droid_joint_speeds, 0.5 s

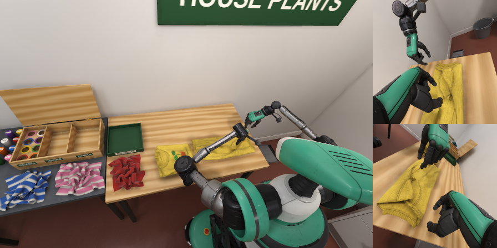R joints 68 51 -56 82 101 -76 -60, 546 -216 97, 1 0 -100, 14 99 0, 20, tips 15 22 124, 16 71 125, 6 44 74, -10 40 66, -21 39 59. L joints 66 25 -64 114 53 -77 22, 434 -68 126, 1 1 -100, -58 81 0, 19, tips 15 -23 125, 15 -71 125, 7 -43 75, -10 -41 66, -21 -39 60. Torso joints 233. Base. Camera -34 487 971, 60 -24 -76, -26 -96 10

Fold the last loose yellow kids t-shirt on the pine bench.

[-0.04, -0.01, -0.01, 0.00, -0.01, 0.02, -0.05, 0.79, 0.000, 0.000, 0.000, 0.000, 0.000, 0.000, 0.000, 0.000, 0.000, 0.000, 0.000, 0.000, 0.000, 0.000, 0.000, 0.02, -0.31, -0.11, -0.31, 0.10, 0.12, -0.32, 0.80, 0.000, 0.000, 0.000, 0.000, 0.000, 0.000, 0.000, 0.000, 0.000, 0.000, 0.000, 0.000, 0.000, 0.000, 0.000, 0.000, 0.000, 0.000, 0.000]
